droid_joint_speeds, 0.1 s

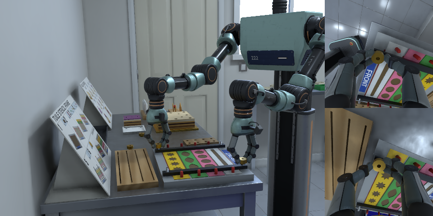R joints 51 -6 41 -4 -93 -166, 657 -174 62, 0 0 -100, -99 16 0, 20, tips 0 -21 145, 12 17 146, -12 16 146. L joints 30 -10 77 -9 -107 166, 569 165 62, 0 0 -100, 96 -28 0, 21, tips 0 19 145, 12 -18 146, -12 -19 146. Torso joints 800. Base. Camera 1433 750 450, -64 -74 -20, -75 66 -3

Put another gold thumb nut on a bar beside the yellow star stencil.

[0.04, 0.00, -0.13, 0.01, 0.08, 0.01, 0.96, 0.000, 0.000, 0.000, 0.000, 0.000, 0.000, 0.000, 0.000, 0.000, 0.02, 0.01, -0.07, 0.02, 0.05, 0.01, 0.95, 0.000, 0.000, 0.000, 0.000, 0.000, 0.000, 0.000, 0.000, 0.000, -0.001, 0.000, 0.000, 0.00]
